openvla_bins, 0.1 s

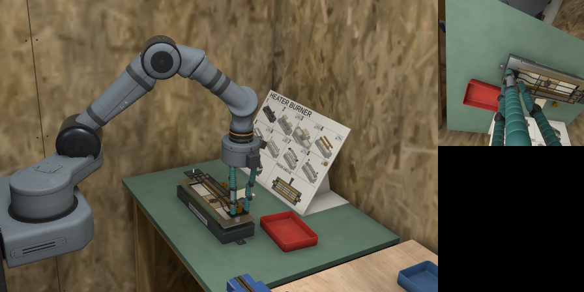R 51 163 1425, -3 92 40, -100 -3 -1, 34. Base. Camera 826, 3 -92 -40

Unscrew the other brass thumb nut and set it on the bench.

128 128 128 127 151 138 31 128 128 128
